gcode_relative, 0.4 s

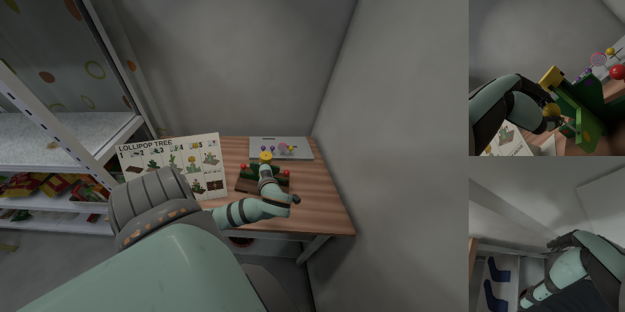R 167 -225 56, 44 86 -27, 55 -50 -67, 81, tips 13 -10 103, 18 89 104, 3 90 105. L 355 340 160, 24 47 -85, -42 -74 -53, 19, tips 13 -23 104, 18 -54 105, 4 -54 106. Base. Head 56 42. Camera 70 69 640, 37 61 -70, 83 -56 -5

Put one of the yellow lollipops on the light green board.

T2 G91 G1 X-0.7 Y1.2 Z-7.2 A-0.8 B-0.8 C0.0 S4.1
